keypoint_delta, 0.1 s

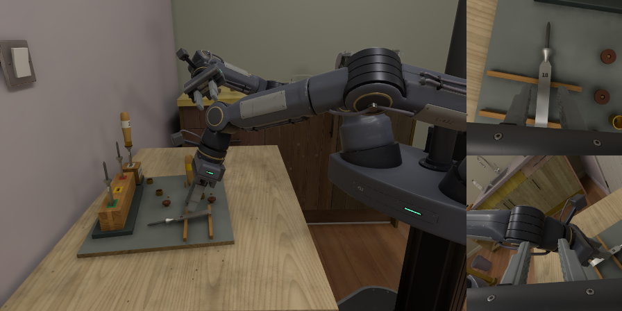R -72 147 804, 13 33 -94, -85 53 7, 34. L -114 372 682, -40 91 -8, -20 0 98, 31. Base. Camera 436, -1 35 94, 100 3 0

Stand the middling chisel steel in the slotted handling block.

L500512500 B500500500
